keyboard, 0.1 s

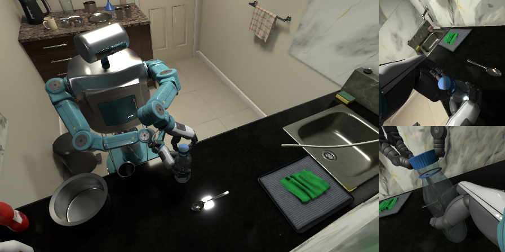R 14 773 475, 86 50 4, 5 0 -100, 50, tips 15 14 124, 21 76 125, 4 82 125. L -1 645 474, 0 100 -1, -97 0 -24, 35, tips 13 -19 124, 24 -69 125, 6 -69 125. Camera 877, 2 74 68, 100 -3 0

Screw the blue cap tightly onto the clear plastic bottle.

R> x15 L> q1 x15
